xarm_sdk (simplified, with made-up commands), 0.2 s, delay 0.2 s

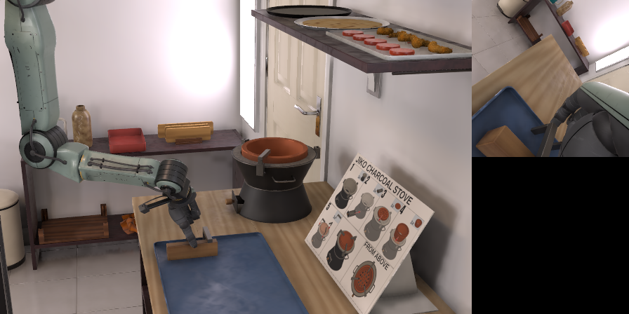R 436 -46 61, 34 -3 -94, 9 100 0, 53, tips 20 7 149, 20 105 150, 8 52 89, -13 48 79. Base. Camera 57 -1643 860, 29 90 -33, 95 -30 0
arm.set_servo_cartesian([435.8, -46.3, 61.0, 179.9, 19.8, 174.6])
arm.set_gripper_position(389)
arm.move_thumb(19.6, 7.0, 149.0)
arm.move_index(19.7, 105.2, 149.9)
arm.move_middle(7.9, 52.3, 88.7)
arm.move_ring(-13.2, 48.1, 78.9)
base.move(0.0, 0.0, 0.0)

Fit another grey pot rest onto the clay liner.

arm.set_servo_cartesian([435.4, -46.2, 82.0, 179.9, 19.8, 174.6])
arm.set_gripper_position(272)
arm.move_thumb(21.7, 45.7, 144.1)
arm.move_index(23.3, 65.2, 144.2)
arm.move_middle(7.9, 51.6, 82.0)
arm.move_ring(-13.2, 48.1, 73.8)
base.move(-0.1, 0.0, 0.0)
